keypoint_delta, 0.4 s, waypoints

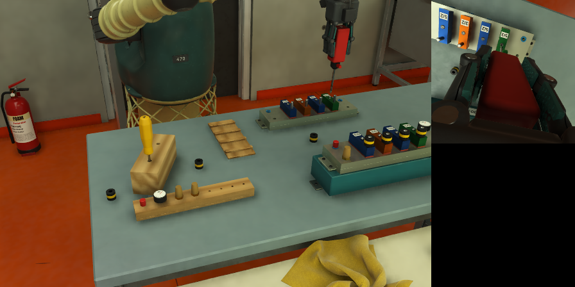R 368 446 1291, 0 100 0, 96 0 27, 42. Base. Camera 677, -1 52 85, 100 2 0

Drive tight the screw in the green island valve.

R500518501509500504490500498 B500500500
